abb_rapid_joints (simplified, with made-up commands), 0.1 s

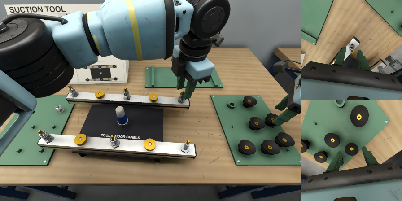R joints 115 74 -84 110 -90 93 -17, 454 -407 915, 0 0 -100, 80 -60 0, 60. L joints 125 -6 -86 70 95 -95 8, 499 -100 976, 0 0 -100, -93 -37 0, 33. Torso joints 382. Base. Head 0 50. Camera 201 0 1281, 65 0 -76, 0 -100 0
T_ROB_R: MoveAbsJ [115.2,74.1,-84.0,110.3,-90.0,92.7,-17.2], v10, fine, tool0;
T_ROB_R: g_MoveTo 59.6;
T_ROB_L: MoveAbsJ [125.4,-5.6,-86.1,69.8,94.9,-95.0,7.7], v10, fine, tool0;
T_ROB_L: g_MoveTo 33.3;
Set_torso [382.4];
Set_base [0.0,0.0,0.0];
Set_head [-0.1,49.8];

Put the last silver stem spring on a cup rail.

T_ROB_R: MoveAbsJ [114.6,74.0,-84.4,110.2,-90.3,92.2,-17.2], v50, fine, tool0;
T_ROB_L: MoveAbsJ [127.9,-3.8,-83.6,70.4,96.9,-98.2,7.2], v300, fine, tool0;
Set_torso [386.7];
